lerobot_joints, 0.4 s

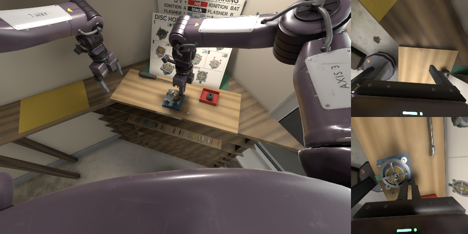R joints 102 13 -118 73 -69 18 -88, 565 -78 79, 0 0 -100, 85 -52 0, 9. L joints 108 23 -129 61 -69 29 14, 625 248 114, 0 0 -100, 92 -40 0, 110. Torso joints 755. Base. Camera 125 -5 589, 50 -5 -86, -9 -100 0
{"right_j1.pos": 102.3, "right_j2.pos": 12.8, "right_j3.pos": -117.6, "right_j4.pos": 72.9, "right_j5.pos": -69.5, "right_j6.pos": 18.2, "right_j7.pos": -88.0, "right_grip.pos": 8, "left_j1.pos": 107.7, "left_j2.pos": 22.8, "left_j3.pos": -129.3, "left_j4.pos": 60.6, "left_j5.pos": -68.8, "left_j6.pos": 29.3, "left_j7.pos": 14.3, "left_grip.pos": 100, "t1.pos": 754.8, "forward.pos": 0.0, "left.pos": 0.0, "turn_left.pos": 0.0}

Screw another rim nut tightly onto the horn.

{"right_j1.pos": 100.2, "right_j2.pos": 13.3, "right_j3.pos": -114.1, "right_j4.pos": 71.4, "right_j5.pos": -72.5, "right_j6.pos": 16.0, "right_j7.pos": -40.8, "right_grip.pos": 0, "left_j1.pos": 107.7, "left_j2.pos": 22.8, "left_j3.pos": -129.2, "left_j4.pos": 60.7, "left_j5.pos": -68.9, "left_j6.pos": 29.3, "left_j7.pos": 14.3, "left_grip.pos": 100, "t1.pos": 754.7, "forward.pos": 0.0, "left.pos": 0.0, "turn_left.pos": 0.0}
